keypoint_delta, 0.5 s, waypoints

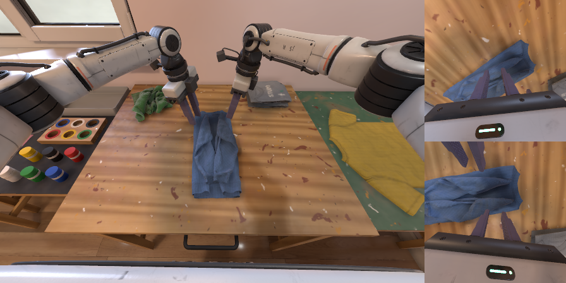R 74 393 475, -17 98 4, 27 0 96, 35. L -66 389 438, 20 98 3, 38 -10 92, 35. Base. Camera 1305, 0 77 63, 100 0 0

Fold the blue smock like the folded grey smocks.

R496514502513499487484499491 L501515537475505499516495490 B501500500
